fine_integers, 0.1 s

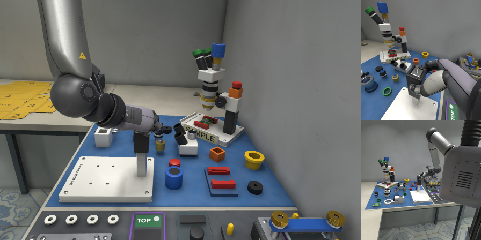R 394 -421 163, 55 43 -71, 60 -80 -1, 31, tips 14 18 104, 20 62 105, 5 62 105, -9 36 47. Base. Camera 15 -753 413, 78 47 -42, 54 -84 7
39383,-42102,16256,-25598,-8555,-10420,3111,1351,1808,10426,2035,6188,10521,502,6170,10502,-862,3594,4675,0,0,0

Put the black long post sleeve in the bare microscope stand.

39328,-42025,11782,-25613,-8539,-10422,1626,1510,3368,10035,1893,5356,10327,534,5439,10285,-860,3598,4668,-2,7,2
